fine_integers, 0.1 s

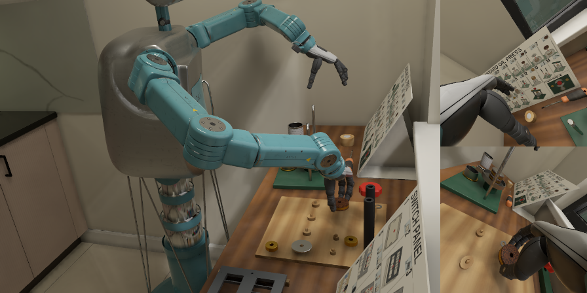R 516 -274 59, 0 0 -100, 59 81 0, 42, tips 15 17 124, 24 74 126, 7 75 125. L 543 165 262, 0 0 -100, -100 -8 0, 96, tips 15 12 123, 24 -105 124, 6 -106 125. Base. Camera 380 -1303 680, -14 91 -39, 99 10 -12
51625,-27394,5891,-9671,-29879,-47,4237,1497,1713,12410,2373,7406,12551,654,7495,12519,54301,16532,26242,23069,-21321,32,9600,1519,1204,12308,2392,-10539,12435,603,-10620,12529,0,0,0

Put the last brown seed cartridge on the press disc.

52048,-22859,7929,-10341,-29663,-46,2762,1602,3280,12141,2267,6573,12421,628,6688,12336,54304,16558,26233,23066,-21320,35,9600,1520,1201,12309,2391,-10537,12436,602,-10620,12529,-22,-15,1
